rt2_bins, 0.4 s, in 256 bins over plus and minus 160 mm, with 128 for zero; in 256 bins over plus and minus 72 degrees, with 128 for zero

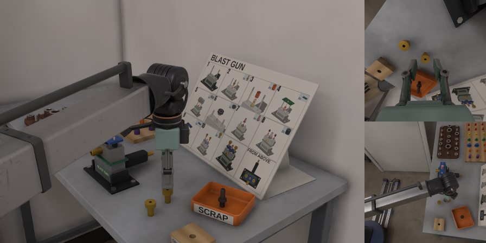R 915 318 67, 0 0 -100, 59 81 0, 39. Camera 447 -315 522, 58 72 -37, 78 -63 1

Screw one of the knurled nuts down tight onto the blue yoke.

0 128 128 126 128 128 128 152
